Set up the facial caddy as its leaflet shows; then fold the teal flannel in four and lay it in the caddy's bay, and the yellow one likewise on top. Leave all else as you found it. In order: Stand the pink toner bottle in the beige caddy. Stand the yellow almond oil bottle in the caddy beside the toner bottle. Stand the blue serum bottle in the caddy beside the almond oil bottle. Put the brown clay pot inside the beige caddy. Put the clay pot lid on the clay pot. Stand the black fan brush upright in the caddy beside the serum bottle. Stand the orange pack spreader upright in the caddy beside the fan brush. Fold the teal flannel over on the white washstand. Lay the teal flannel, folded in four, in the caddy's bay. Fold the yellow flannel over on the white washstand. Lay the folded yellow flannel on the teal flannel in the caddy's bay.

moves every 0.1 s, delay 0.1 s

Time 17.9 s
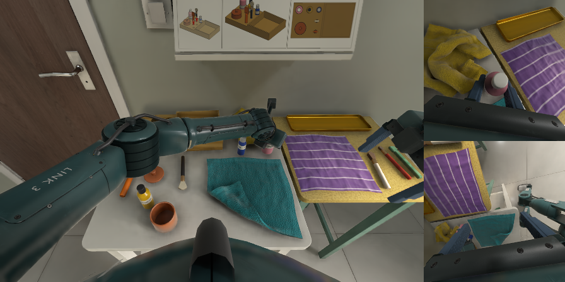C546 R590585313482598508501509400110e638537244 L554618372540577550578500438039e469559308 E500546

L478476480499495500500
L468478472498493500500
L460482474498492501500
L455485480499492501500e457488504
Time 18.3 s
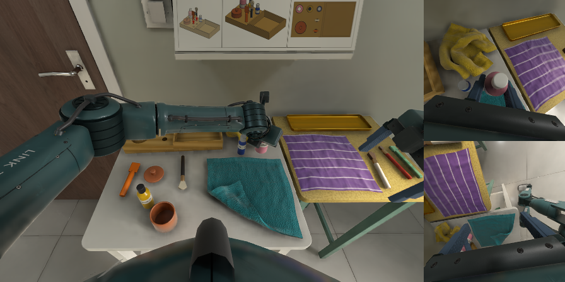C546 R590585313482598508501509400110e638537244 L543608363536577552583499444038e455552313 E500546

L451490491499492501500e457489501
L448495501499492501500e459493498
L447498509499492501500e459496495
L448499513500493500500e461496493
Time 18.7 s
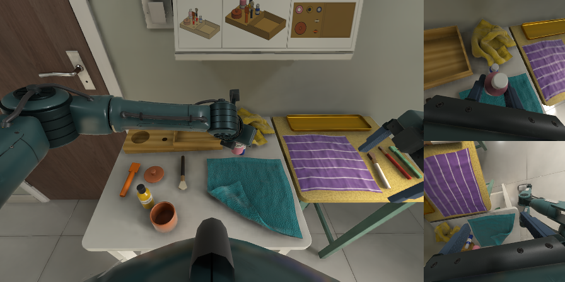C546 R590585313482598508501509400110e638537244 L521604360528578556589500455038e435548314 E500546

L448500514500493500500e463496491
L448501514500493500500
L448500514500493500500
L449500514500493501500
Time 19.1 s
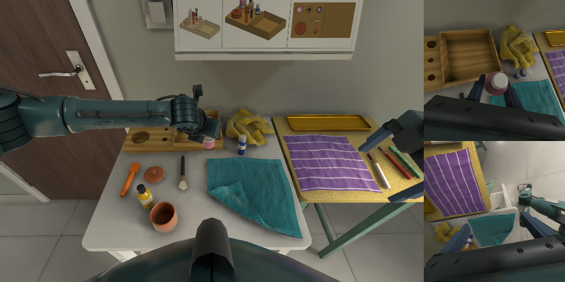C546 R590585313482598508501509400110e638537244 L498604366522578558594500465038e418547309 E500546

L449500514500493501500e471495486
L449500514500493500500e472493485
L448500514500492500500
L448499514500492500500
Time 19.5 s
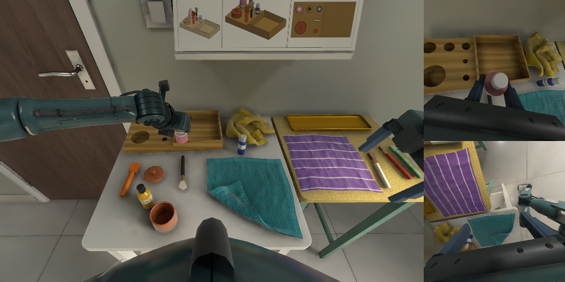C546 R590585313482598508501509400110e638537244 L474604372515578560597500475038e404545303 E500546

L448500514500493500500
L449500515500493500500
L450500516500493501500e485496487
L451499519501492501500e489496490
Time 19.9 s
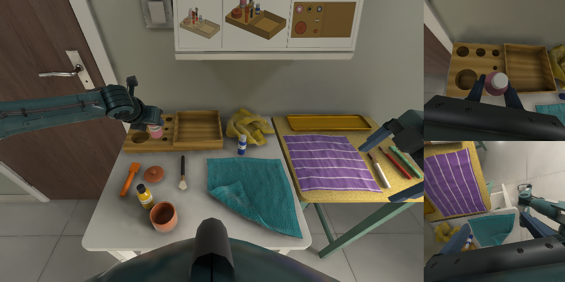C546 R590585313482598508501509400110e638537244 L454604378510579561599500485038e394544295 E500546

L457499528501492500500e498499498
L465500537501492500500e510500510
L475499544502492500500
L482500546502492500500
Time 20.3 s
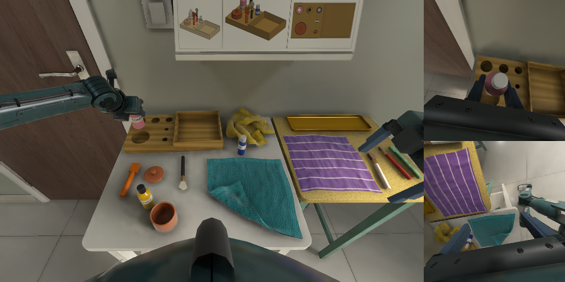C546 R590585313482598508501509400110e638537244 L433604392501578563600500498038e394544295 E500546

L489506535501494500500
L495512521501496500500
L498512510
L500508504
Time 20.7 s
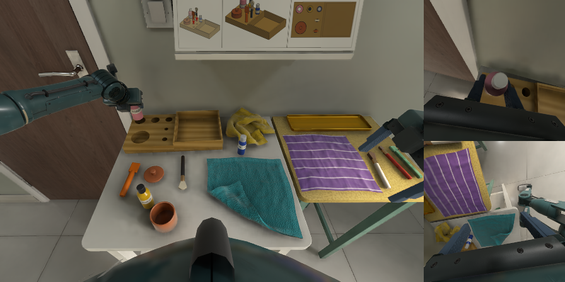C546 R590585313482598508501509400110e638537244 L429608405496577564600500507038e404547302 E500546

L501504500
hold
hold
L500500500
